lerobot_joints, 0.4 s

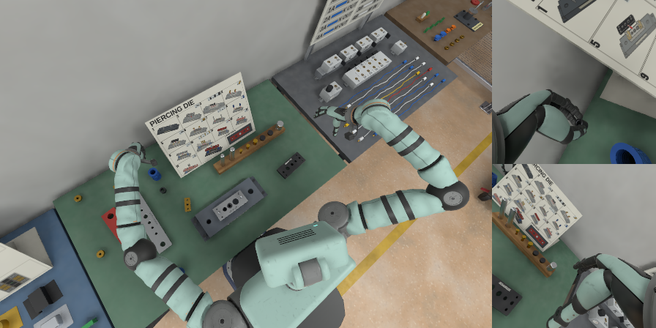R joints 66 144 -44 118 146 -65 23, 376 -441 1123, -1 0 -100, 100 0 -1, 81, tips 13 -10 103, 20 89 104, 5 90 105. L joints 91 40 -52 52 90 -76 31, 741 170 954, 1 1 -100, -94 33 0, 9, tips 13 -29 104, 20 -50 105, 6 -50 105. Torso joints 175. Base. Camera 241 112 1844, 24 -28 -93, -61 -79 8
{"right_j1.pos": 65.6, "right_j2.pos": 143.8, "right_j3.pos": -44.3, "right_j4.pos": 117.7, "right_j5.pos": 146.3, "right_j6.pos": -64.6, "right_j7.pos": 23.0, "right_grip.pos": 100, "right_thumb_x.pos": 12.6, "right_thumb_y.pos": -10.3, "right_thumb_z.pos": 103.3, "right_index_x.pos": 19.9, "right_index_y.pos": 88.9, "right_index_z.pos": 104.3, "right_middle_x.pos": 5.3, "right_middle_y.pos": 89.6, "right_middle_z.pos": 105.3, "left_j1.pos": 90.6, "left_j2.pos": 40.2, "left_j3.pos": -51.5, "left_j4.pos": 51.9, "left_j5.pos": 90.5, "left_j6.pos": -76.2, "left_j7.pos": 30.5, "left_grip.pos": 11, "left_thumb_x.pos": 13.2, "left_thumb_y.pos": -28.7, "left_thumb_z.pos": 103.9, "left_index_x.pos": 20.2, "left_index_y.pos": -50.1, "left_index_z.pos": 105.0, "left_middle_x.pos": 5.5, "left_middle_y.pos": -49.9, "left_middle_z.pos": 104.9, "t1.pos": 174.8, "forward.pos": 0.0, "left.pos": 0.0, "turn_left.pos": 0.0}

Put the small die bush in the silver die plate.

{"right_j1.pos": 65.5, "right_j2.pos": 143.7, "right_j3.pos": -44.3, "right_j4.pos": 117.7, "right_j5.pos": 146.2, "right_j6.pos": -64.5, "right_j7.pos": 23.1, "right_grip.pos": 100, "right_thumb_x.pos": 12.6, "right_thumb_y.pos": -10.3, "right_thumb_z.pos": 103.3, "right_index_x.pos": 20.0, "right_index_y.pos": 88.9, "right_index_z.pos": 104.3, "right_middle_x.pos": 5.4, "right_middle_y.pos": 89.6, "right_middle_z.pos": 105.3, "left_j1.pos": 93.4, "left_j2.pos": 49.6, "left_j3.pos": -53.7, "left_j4.pos": 76.1, "left_j5.pos": 95.1, "left_j6.pos": -89.0, "left_j7.pos": 55.8, "left_grip.pos": 0, "left_thumb_x.pos": 13.9, "left_thumb_y.pos": -37.5, "left_thumb_z.pos": 101.2, "left_index_x.pos": 19.0, "left_index_y.pos": -45.5, "left_index_z.pos": 103.0, "left_middle_x.pos": 5.2, "left_middle_y.pos": -45.8, "left_middle_z.pos": 103.2, "t1.pos": 175.1, "forward.pos": 0.0, "left.pos": 0.1, "turn_left.pos": 0.0}
